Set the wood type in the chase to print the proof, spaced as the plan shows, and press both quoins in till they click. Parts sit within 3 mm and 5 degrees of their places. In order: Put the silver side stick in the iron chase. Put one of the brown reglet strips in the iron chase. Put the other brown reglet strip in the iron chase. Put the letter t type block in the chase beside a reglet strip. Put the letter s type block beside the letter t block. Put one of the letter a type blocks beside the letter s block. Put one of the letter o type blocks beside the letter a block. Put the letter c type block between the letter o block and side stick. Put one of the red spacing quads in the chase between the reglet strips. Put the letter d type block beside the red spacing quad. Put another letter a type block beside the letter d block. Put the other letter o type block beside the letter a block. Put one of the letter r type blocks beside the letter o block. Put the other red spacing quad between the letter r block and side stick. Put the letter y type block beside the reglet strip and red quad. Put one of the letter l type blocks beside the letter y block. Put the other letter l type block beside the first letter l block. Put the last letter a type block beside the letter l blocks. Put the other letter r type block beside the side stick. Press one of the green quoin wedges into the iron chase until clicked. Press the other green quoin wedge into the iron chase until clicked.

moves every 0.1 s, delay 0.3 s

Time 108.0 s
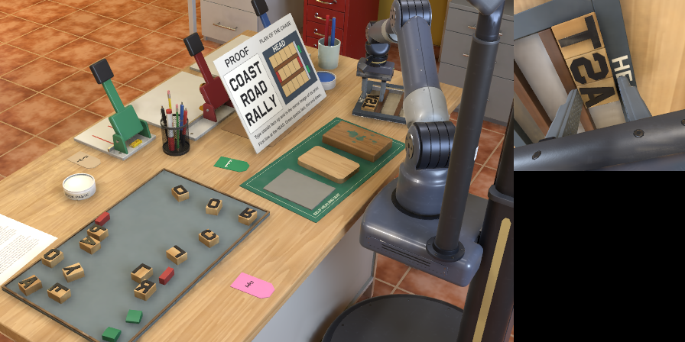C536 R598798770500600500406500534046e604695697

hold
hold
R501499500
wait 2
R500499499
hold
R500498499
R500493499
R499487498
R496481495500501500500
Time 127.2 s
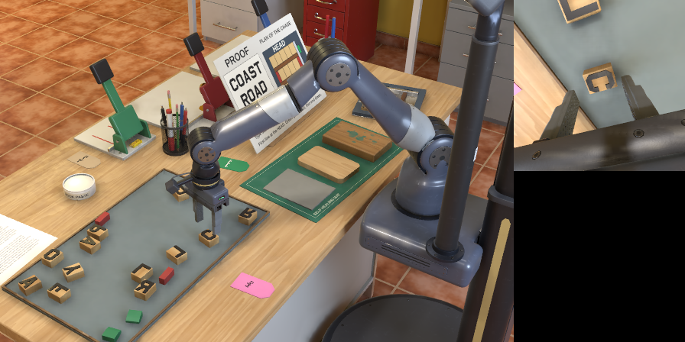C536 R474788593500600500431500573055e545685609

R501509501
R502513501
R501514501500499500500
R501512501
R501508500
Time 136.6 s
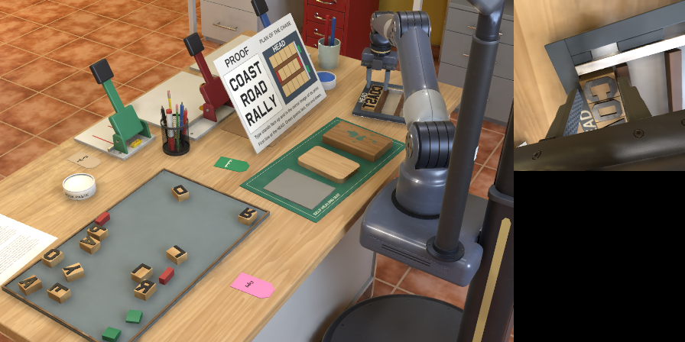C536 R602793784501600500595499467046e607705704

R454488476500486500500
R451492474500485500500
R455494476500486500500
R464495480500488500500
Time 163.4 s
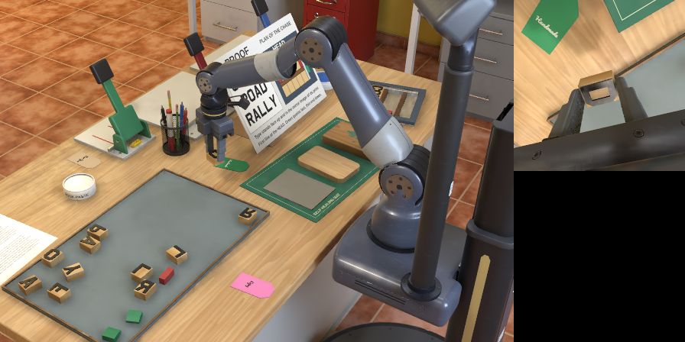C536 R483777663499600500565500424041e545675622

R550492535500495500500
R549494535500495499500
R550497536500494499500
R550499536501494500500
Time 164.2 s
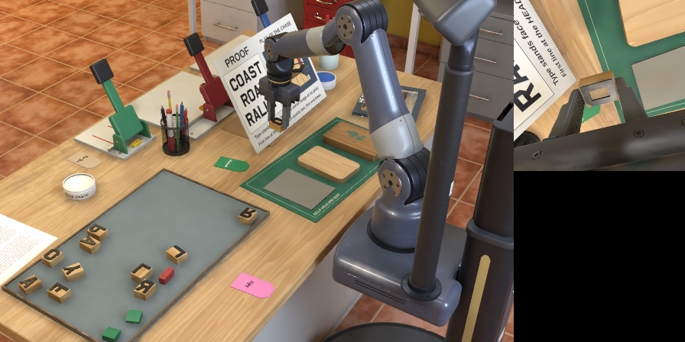C536 R524772692499600500577500436041e566670633

R549505535501494500500
R550506536500494499500
R550507536500494499500
R549508535501494500500
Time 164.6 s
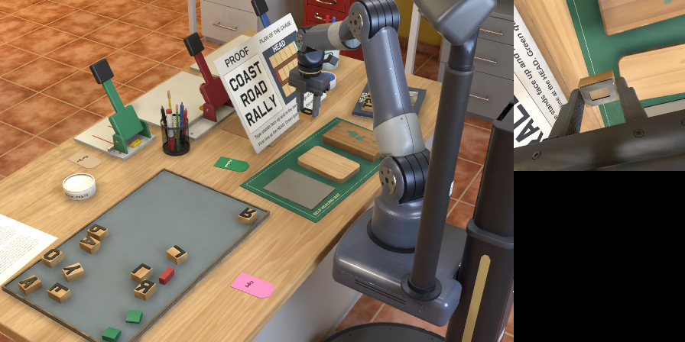C536 R548774710499600500583500444041e573673641

R548509534501494500500
R548509535500494499500
R549510536500494499500
R548510535501494500500
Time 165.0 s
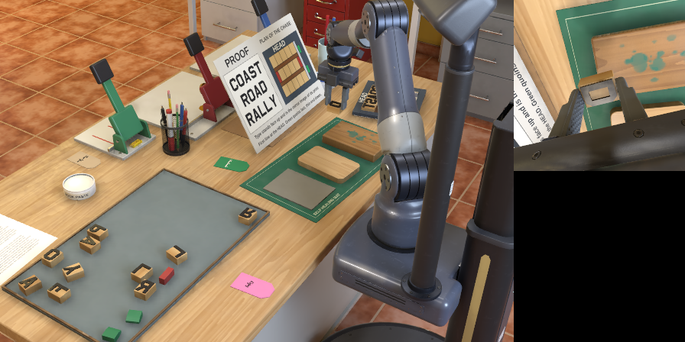C536 R567777724499600500587500451041e582679652

R549511534501494500500
R547511533501495499500
R541510529500496499500
R534509524500496500500
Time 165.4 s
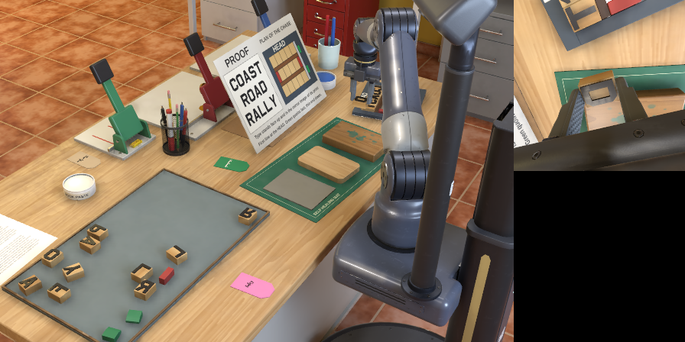C536 R588782740500600500591500460041e592691664

R522506516501497500500
R513503509501498500500
R506500504
hold
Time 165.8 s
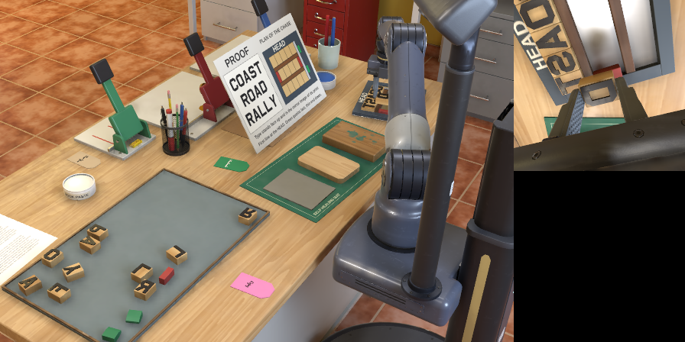C536 R605787752500600499594500466041e599704672

hold
hold
hold
hold
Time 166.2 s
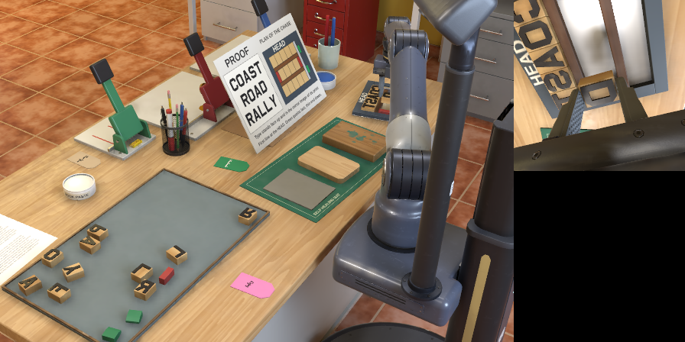C536 R607787754500600500594500467041e600706672

R498499498
hold
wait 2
R501502500
R502505500
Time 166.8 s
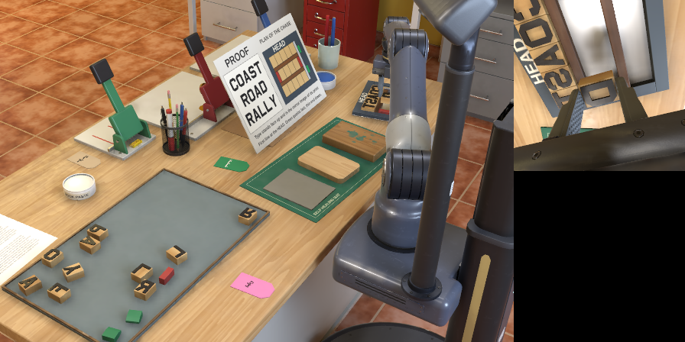C536 R607787754500600500594500467041e599706672

R502507500501500499500
R501507500
R500508499
R500509499
R500509499
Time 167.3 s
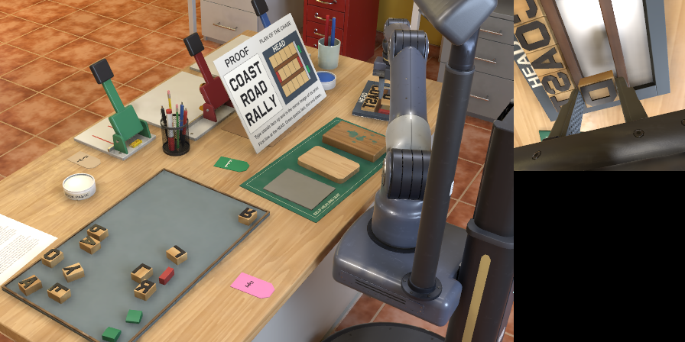C536 R608790754500600501594500467041e600707673

R500510499
R499509499
R497507499
R497504498
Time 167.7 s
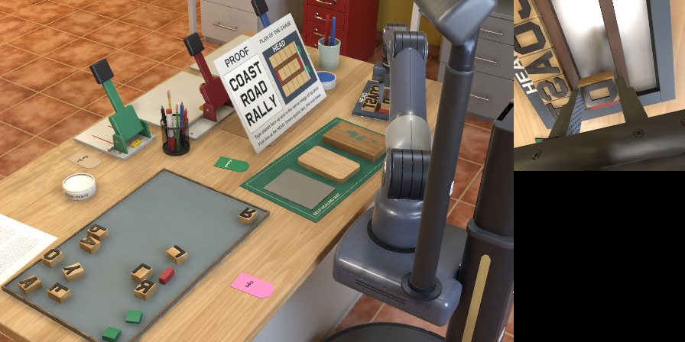C536 R608795754501600501594500467041e600709674

R498502498
hold
hold
R499500499500500500510
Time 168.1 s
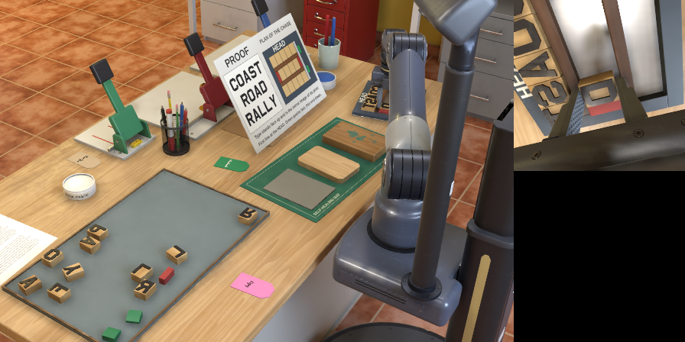C536 R607797754501600501594500467041e599709674

R499500499500500500505
hold
hold
hold
hold
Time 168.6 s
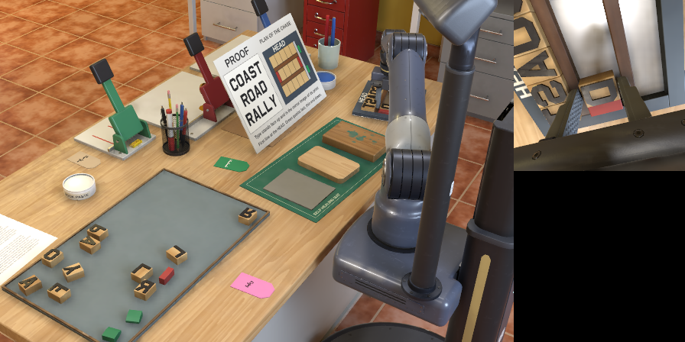C536 R607798754501600501594500467046e599709674

hold
hold
hold
R501499499
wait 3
R499493499
R499486498
R495480496
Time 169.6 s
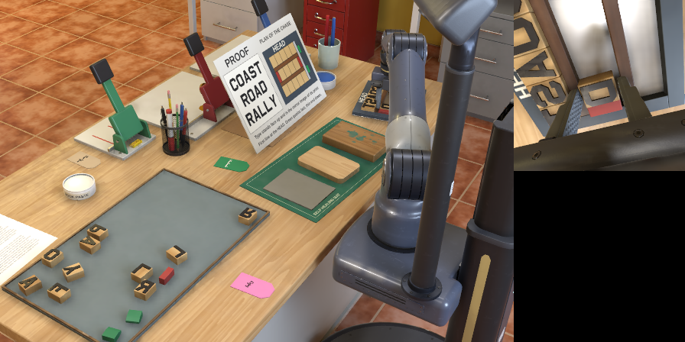C536 R607798754501600501594500467046e599709674

R489478491500501500500
R476480482500502500500
R464484474500502500500
R455489468500502500500
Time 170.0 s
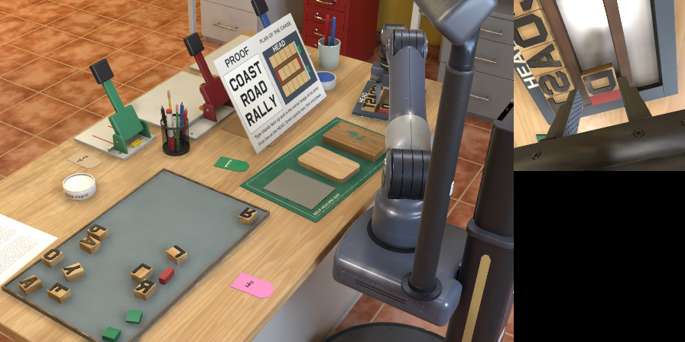C536 R604790752501600501594500466046e598704671

R451492465500502501503
R451493465500503501500
R450493464
R448494464499502500500
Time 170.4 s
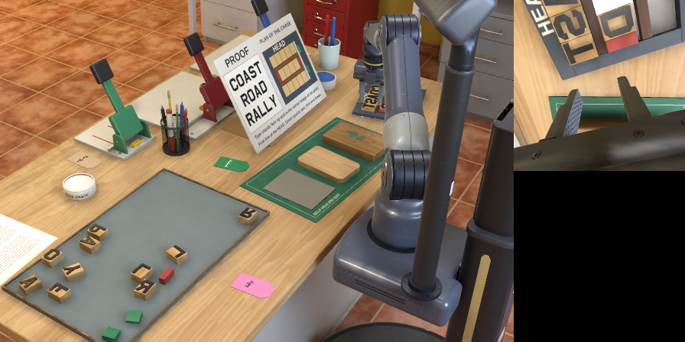C536 R584785737500600501593500463049e589689662

R449494464499503500500
R450494465500503500500
R451495465500502501500
R450496464500502501503
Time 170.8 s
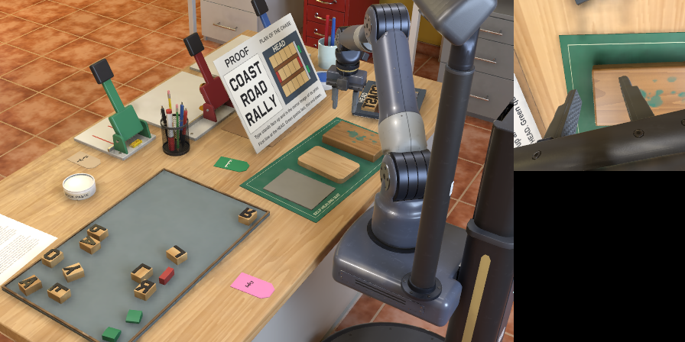C536 R564783724501600500591499459049e579680652

R449497464500503500500
R450498464499503500500
R450498464499502501500
R450499465500502501500
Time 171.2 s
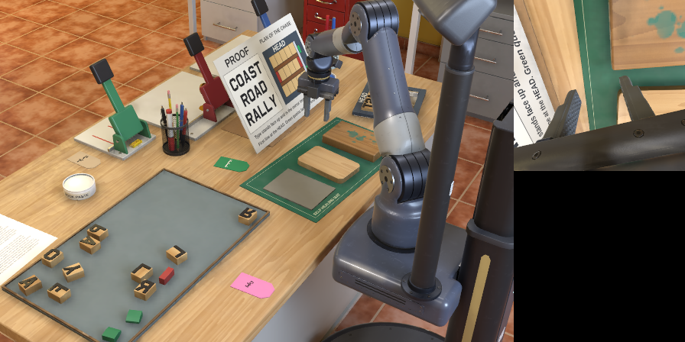C536 R539781706501600501589499455052e569675643

R450500465500503501500
R449501464500503501500
R450501465500502500503
R451501466499502500500
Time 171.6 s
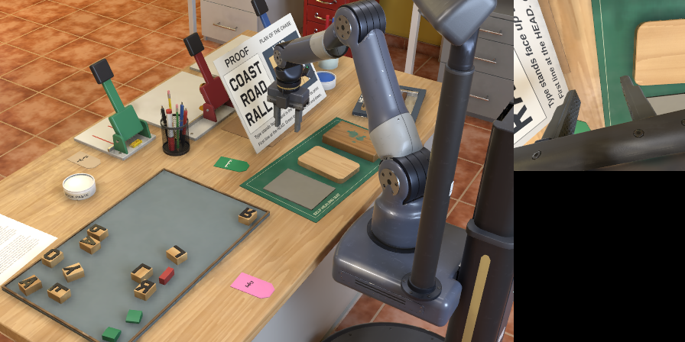C536 R519781692501600501588500452052e560673635

R451501465499503501500
R450502465500503501500
R450503465500502501500
R451503465499502501500
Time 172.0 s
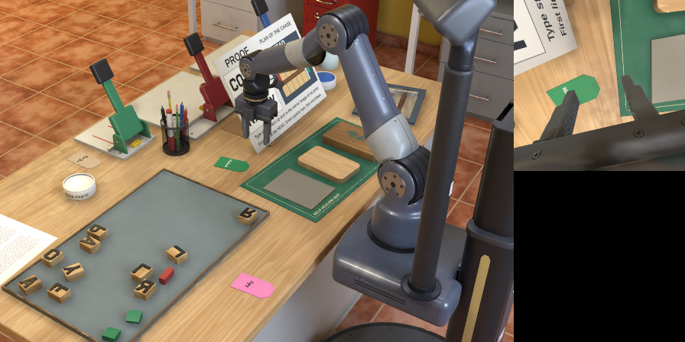C536 R497782677501600500586500449055e549675629

R451503465499503501500
R451504465500503500500
R450504465500502500500
R450504465500502501500
